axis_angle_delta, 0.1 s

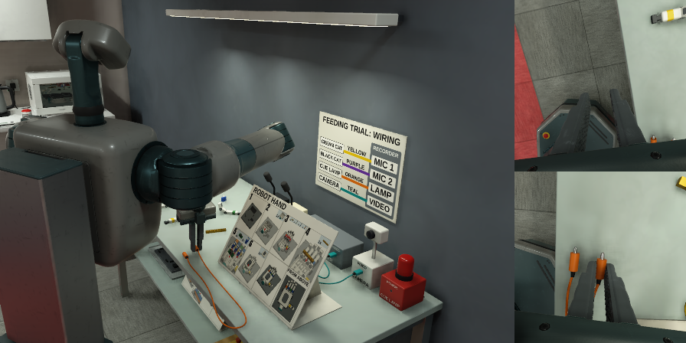R 526 69 833, 6 9 -99, 82 -57 0, 13. L 499 294 939, 4 7 -100, 83 -55 0, 29. Base. Camera -633 -767 1638, 84 43 -34, 46 -89 1

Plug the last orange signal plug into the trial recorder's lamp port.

right position: -1.1 -1.8 5.6; rotation: -0.54 0.84 -0.01 0.2; gripper: 0.0
left position: -0.1 -3.1 -0.7; rotation: 0.46 -0.45 -0.77 0.7
base: 0.0 0.0 0.0
